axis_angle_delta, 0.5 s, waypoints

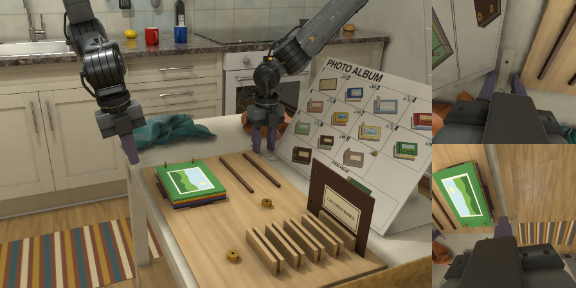R 308 -39 907, -6 20 -98, 33 -92 -21, 0. L 100 292 837, 0 0 -100, 37 -93 0, 36. Base. Camera 1111 113 1283, -92 4 -40, 4 100 1

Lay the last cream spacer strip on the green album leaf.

right position: 0.0 0.0 0.0; rotation: -0.26 -0.09 -0.96 0.3
left position: 0.1 0.0 -0.5; rotation: -0.39 0.79 0.47 0.1; gripper: 0.0
base: 0.0 0.0 0.0
